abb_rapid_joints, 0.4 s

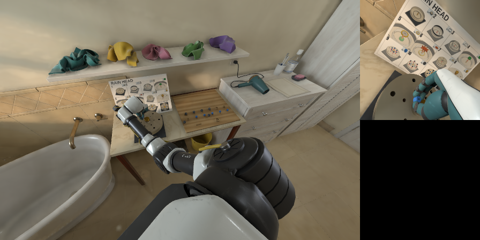R joints 35 0 70 -22 -75 37, 612 -290 971, -1 0 -100, 80 -60 0, 7, tips 14 35 124, 23 56 126, 6 58 125, -10 43 56, -22 42 51. Torso joints 458. Base. Head -47 48. Camera 47 -60 1558, 46 -49 -74, -73 -68 0
MoveAbsJ [35.0,-0.1,70.1,-22.1,-75.3,36.7], vmax, fine, tool0;
g_MoveTo 6.8;
Set_thumb [14.4,34.8,124.0];
Set_index [23.4,55.6,125.7];
Set_middle [6.4,57.6,124.8];
Set_ring [-10.1,42.9,55.8];
Set_little [-22.1,41.9,50.6];
Set_torso [457.8];
Set_base [0.0,0.0,0.0];
Set_head [-47.0,48.0];

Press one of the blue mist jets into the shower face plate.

MoveAbsJ [35.2,-1.5,65.0,-24.1,-70.8,39.3], vmax, fine, tool0;
g_MoveTo 0.0;
Set_thumb [17.1,53.2,117.7];
Set_index [21.1,43.9,121.0];
Set_middle [5.7,48.9,120.9];
Set_ring [-10.4,42.2,56.0];
Set_little [-21.5,41.5,51.0];
